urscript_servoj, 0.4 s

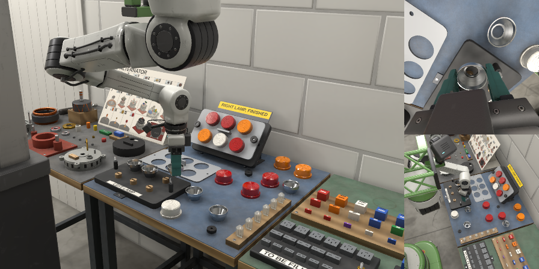R joints -99 80 118 108 -71 -67 29, 586 254 76, 0 0 -100, -70 -72 0, 52. Torso joints 521. Base. Camera -261 -526 613, 73 58 -35, 63 -78 2
servoj([-1.7237, 1.3964, 2.0631, 1.8843, -1.2324, -1.1723, 0.5008])
rq_move(114)
set_torso([0.521])
set_base([0.000, 0.000, 0.0000])

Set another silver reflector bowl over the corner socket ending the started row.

servoj([-1.7792, 1.4098, 2.0732, 1.8436, -1.2550, -1.1442, 0.5992])
rq_move(127)
set_base([0.000, 0.000, -0.0002])
